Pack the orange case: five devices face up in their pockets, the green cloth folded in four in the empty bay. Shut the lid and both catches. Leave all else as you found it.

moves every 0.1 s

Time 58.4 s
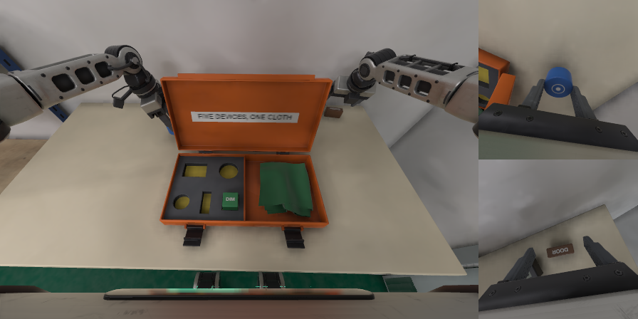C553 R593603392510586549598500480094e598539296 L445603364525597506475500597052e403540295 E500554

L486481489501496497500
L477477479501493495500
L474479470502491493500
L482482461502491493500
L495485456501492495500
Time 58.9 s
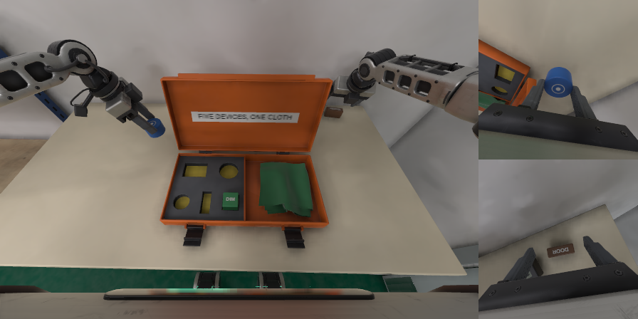C553 R593603392510586549598500480094e598539296 L435592349533593514461499592052e385536279 E500554

L513489456501495497500
R500500500 L527494459500499498500
L536498464
L541501469499502500500
L545502473499504501500
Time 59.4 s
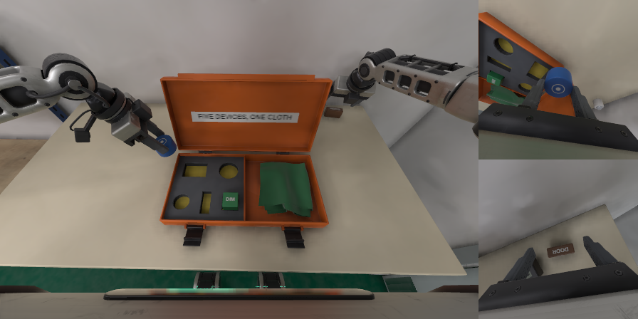C553 R593603392510586549598500480094e598539296 L452590329534593515461500592052e380535271 E500554

L546503476499504502500e514501523
L547503481498504503500
L549503486498505503500
L550504490499506503500
L549506495499506504500
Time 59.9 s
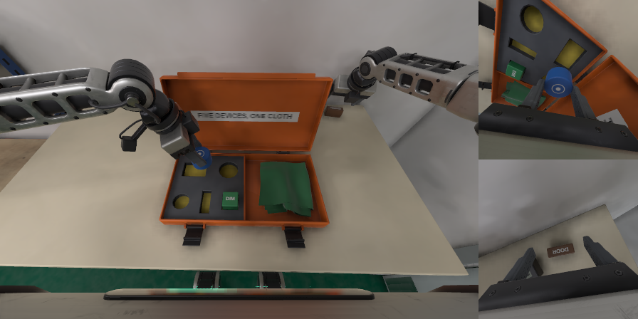C553 R593602392510586549598500480094e598538296 L478592321530595510469500595052e392537287 E500554

L547508500499506505500
L542510503499505504500
L527515503499503502500
L511519502500502501500
L502518501
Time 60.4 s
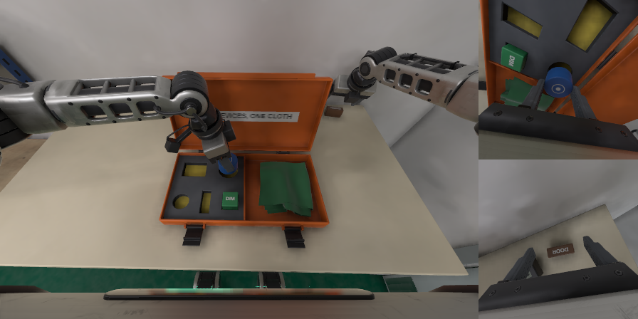C553 R593602392510586549598500480094e598538296 L493599322525597506476500597052e410541300 E500554

L500514500
L500508500
hold
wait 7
L499502500
L498505500
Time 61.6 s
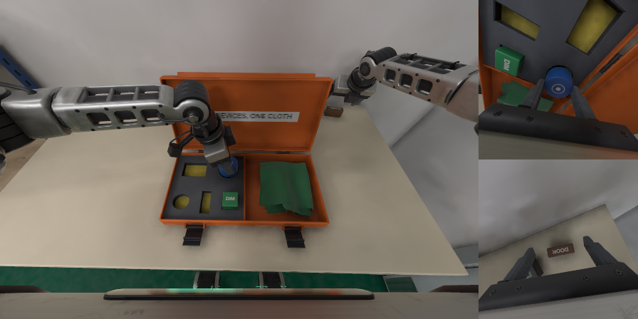C553 R593602392510586549598500480094e598538296 L493603322525597507476500597052e410543299 E500554

L499506500
L500505500e500499500
L499506500
L499505500
L499506500
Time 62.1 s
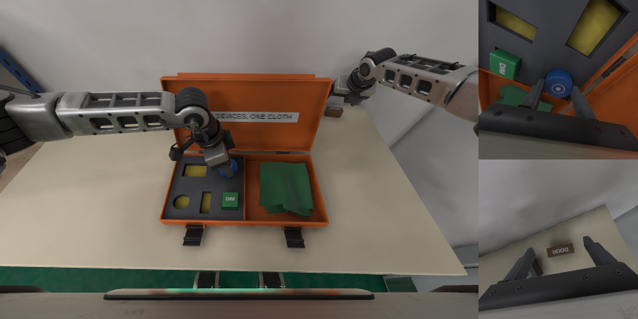C553 R593602392510586549598500480094e598538296 L493606322525596507476500597052e410544299 E500554

L499506500
L500505500
L499504500500500500510
L499504500500500500507
hold
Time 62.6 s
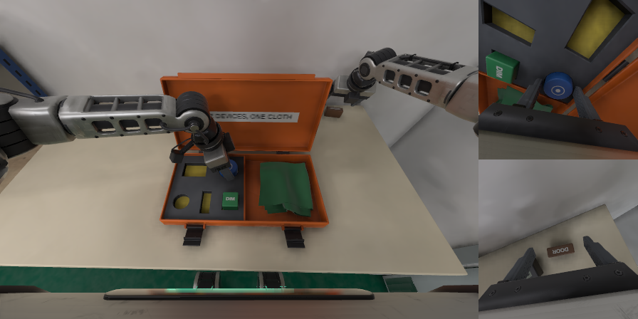C553 R593602392510586549598500480094e598538296 L492608322525596506476500597062e410545299 E500554

L501500500
hold
hold
hold
R500509498500500500487 L500486500
R500518496500500500478 L498474500
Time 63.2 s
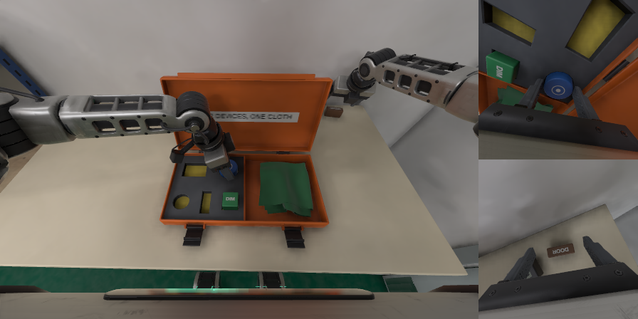C553 R593604392510586549598500480082e598539296 L493606322525596506476500597059e410544299 E500554

R500520497 L486473500499500502500
R499516499500500500476 L471479501499500503500
L457486502499501504500
R499506499 L450492502499501504500
L447495502498501505500
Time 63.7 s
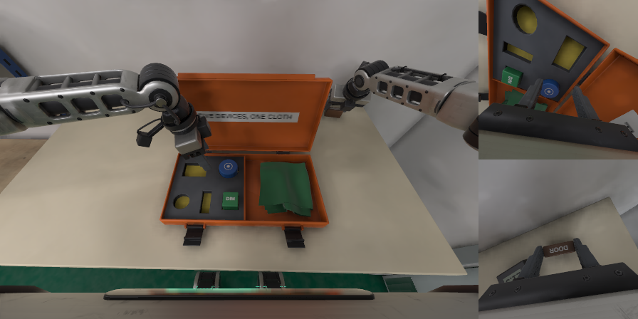C553 R593609392510586550598500480059e598542296 L476596323520598505477500597059e398538292 E500554

L446495502498502505500
L446494502499502505500
R499505499 L447494502499501505500e476489473
R499499499 L447495502499501505500e480490474
R499491499 L447495503499501506500e482493474
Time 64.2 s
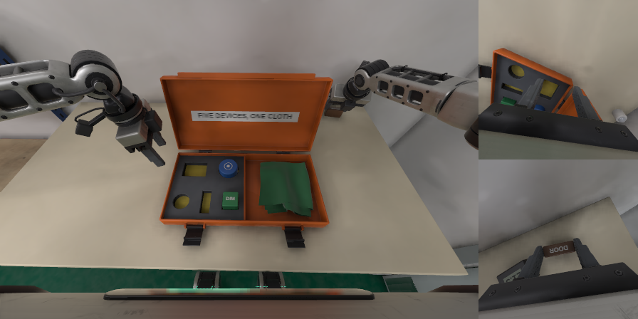C553 R593609391510586549598500480059e598541295 L446593323512599503480500598059e383532277 E500554

R500484500 L446494502499501505500e484494474
R500483500 L446494502499501505500e486495475
R500490500 L447494502499501505500e489495478
R500496501 L450495502498501505500
L459496501499501504500
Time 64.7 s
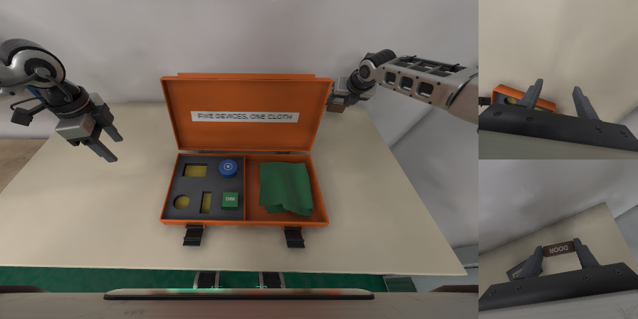C553 R593603391510587549598500480059e599539295 L417590324503600500482500598059e376530264 E500554

R500500500 L472497501500501503500
L486498501
hold
L499500500
hold
R500499498
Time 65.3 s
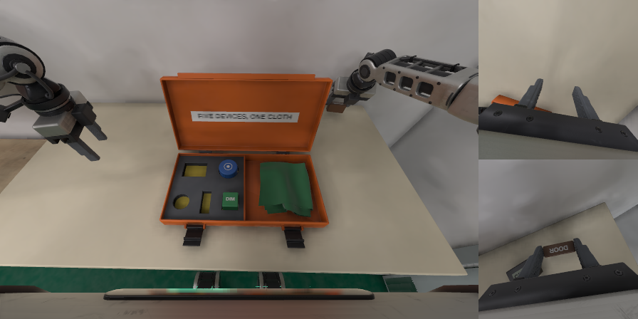C553 R593603391510587549598500480059e599539295 L409589324500600500483500598059e375530261 E500554

R499492488500501500500
R499485475499504500500e523485484
R498486461499506501500e530483476
R496491450498508501500
R494493445498509501500
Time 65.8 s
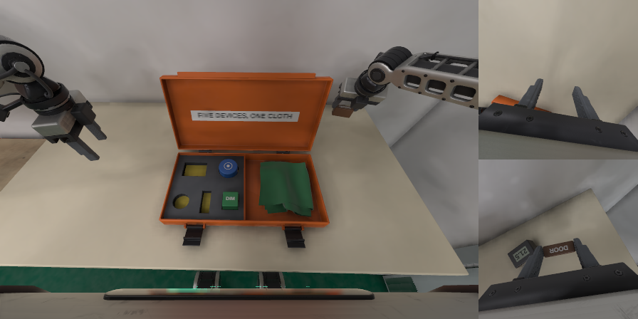C553 R592597378513587548597500474059e612532285 L410588324500600500483500598059e375529261 E500554

R491493444498510501500
R488493445498511500500
R484492447498512500500
R478491450498513501500
R473490453499514501500
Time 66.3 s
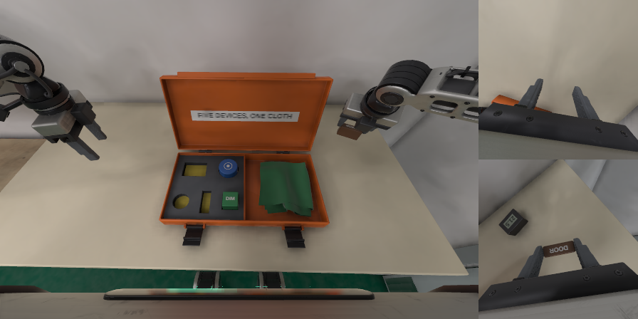C553 R584592346522588542588501453059e621530272 L410588324500600500482500598059e375529261 E500554

R466490458499515500500
R460490464499516500500e485496524
R455492470499517500500
R452494473499516500500
R450497475499516499500
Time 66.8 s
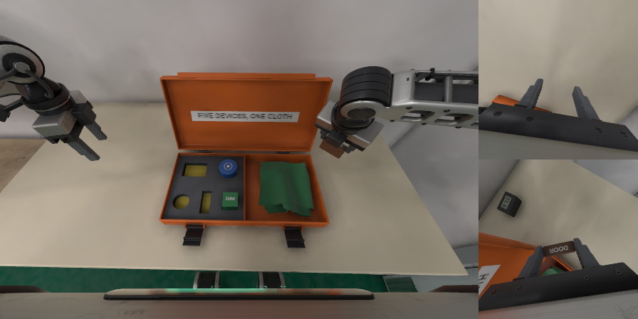C553 R562588328533588533571501430059e611530285 L410588324500600500482500598059e375529261 E500554

R449498477500515499500e452499543
R448500478500515500500e447489540 L500500500
R449501479500515500500e442481535 Le500500501
R449502480500515500500e436477529
R448503481500515500500e435477521
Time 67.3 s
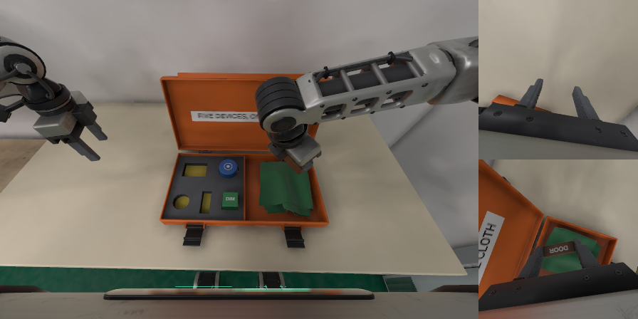C554 R534589316542588523548500413059e581525305 L410589324500600500483500598059e375530261 E500554

R448504481500515500500e433478514 Le499502501
R448504481500515500500e435486507
R447503482501514500500e441498503 L500499500500500500500
R448506482500514500500e440500497
R448506483500514500500e444503493
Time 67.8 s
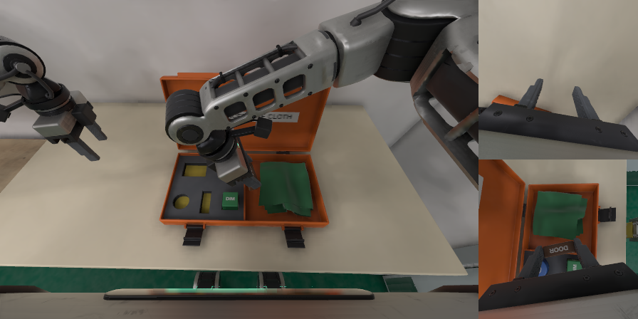C553 R509590307547587512525500403059e547518309 L410589324500600500482500598059e375529261 E500554

R448505483501514500500e448511490 L500500500
R449507483500513500500e452515487
R453510485500512500500
R467515489500508500500e470523488
R483520494500504500500e489536494
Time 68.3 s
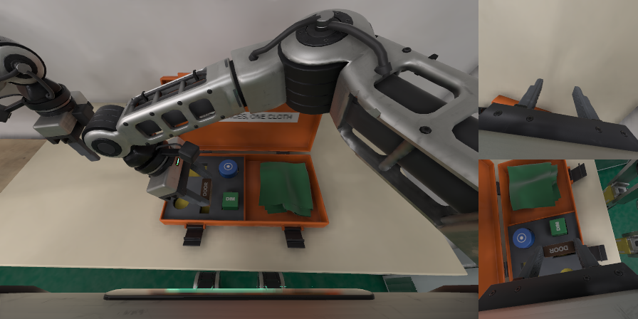C553 R481595297550586500500500400059e522527302 L410589324500600500482500598059e375529261 E500554

R495520499e500533498
R499516500e500520498
R500509500e501508499
hold
hold
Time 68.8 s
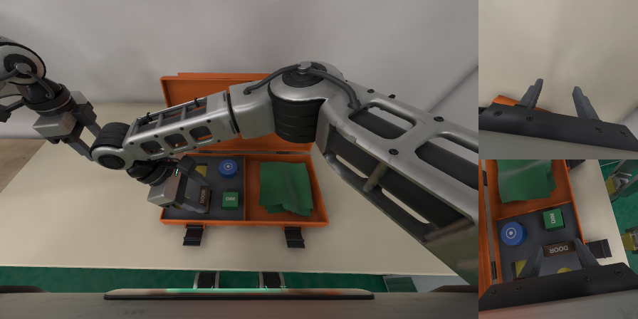C553 R479602297550587499499500400059e522537301 L410589324500600500482500598059e375529261 E500554

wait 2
R500501500
R501503501
R501505501
R501506500
R500505500
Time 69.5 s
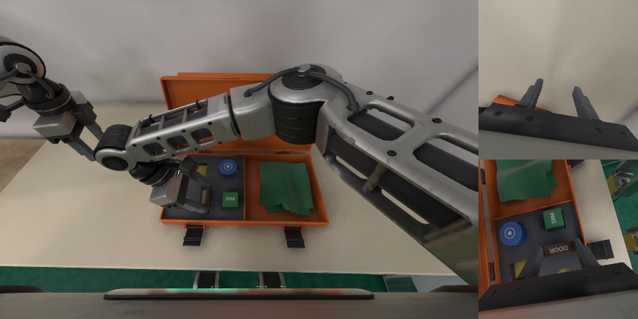C553 R480604297550586499499500400059e522538301 L410589324500600500482500598059e375529261 E500554

R500505500
R500505500
R500505500
R500505500
R500505500e501508499
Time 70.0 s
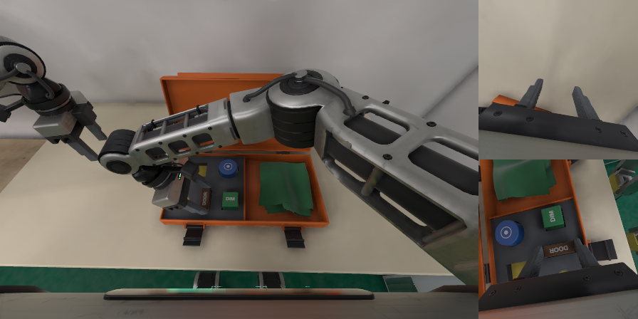C553 R480606297550586499499500400059e521539300 L410589324500600500483500598059e375529261 E500554

R500506500500500500510
R500500500500500500506
hold
hold
hold
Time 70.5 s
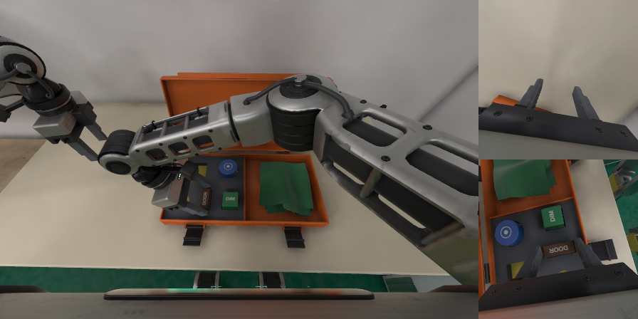C553 R480606297551586499499500400065e521540300 L410589324500600500482500598059e375529261 E500554

hold
hold
R500496500500500500491
R500491500500500500483
R500490500
R500491500
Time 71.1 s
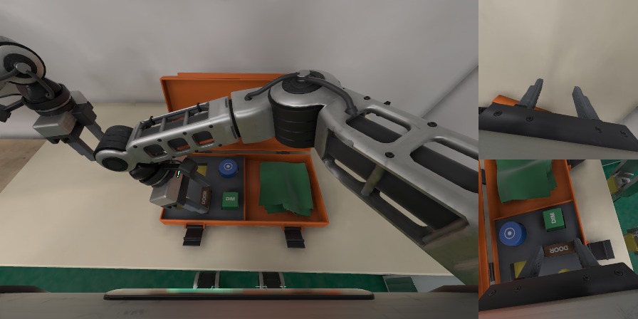C553 R480603297551586499499500400059e522539301 L410589324500600500482500598059e375529261 E500554

R500495500
hold
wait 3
R499501500
R497502500500501500500
R497504500e500506498
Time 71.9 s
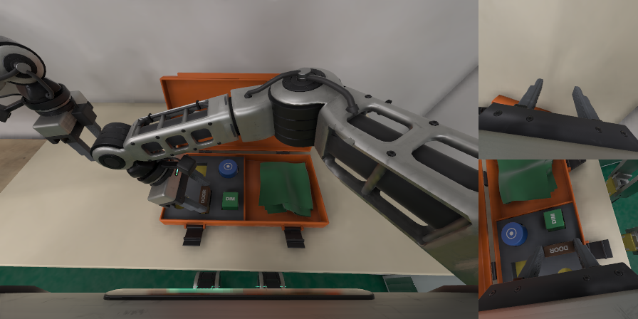C553 R479602297551586499498500400059e521539300 L410589324500600500482500598059e375529261 E500554

R497505500e500509498
R497506500501501502500e501509499
R497506500e500508499
R497506500
R497506500
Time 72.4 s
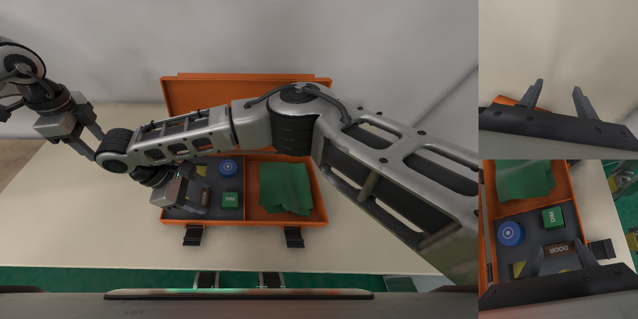C553 R479605297551586499498500400059e521543300 L410589324500600500482500598059e375529261 E500554

R497506500
R500500500500500500500
R498500500500500501500
hold
hold
